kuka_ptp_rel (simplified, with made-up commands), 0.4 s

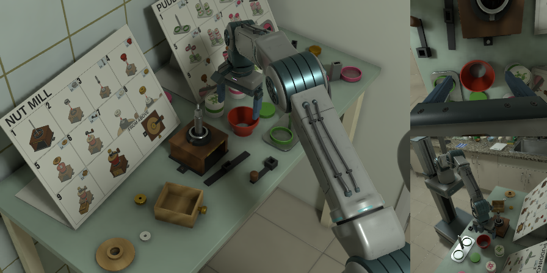R joints 18 59 -11 57 11 65 51, 679 -269 100, 0 1 -100, 98 17 0, 103. Torso joints 544. Camera -113 550 1095, 54 -47 -70, -67 -74 -1

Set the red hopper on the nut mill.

PTP_REL {A1 1.01, A2 2.17, A3 -0.08, A4 -1.40, A5 -0.21, A6 -0.91, A7 -1.21}
